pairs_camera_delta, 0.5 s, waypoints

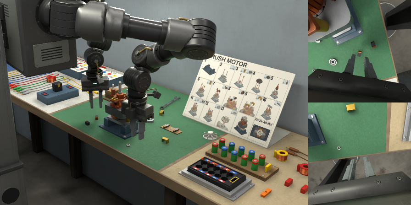R -59 113 1511, -1 92 40, 78 26 -57, 25. L -245 10 1802, 0 92 40, -99 6 -15, 25. Base. Camera 1678, 1 -92 -40

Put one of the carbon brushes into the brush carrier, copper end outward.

R: position x=+0 y=+0 z=+0 | L: position x=-2 y=+44 z=+26 rotation rx=+0.0 ry=+0.3 rz=+0.2 | base forward=+0 left=+0 turn_left=+0.0
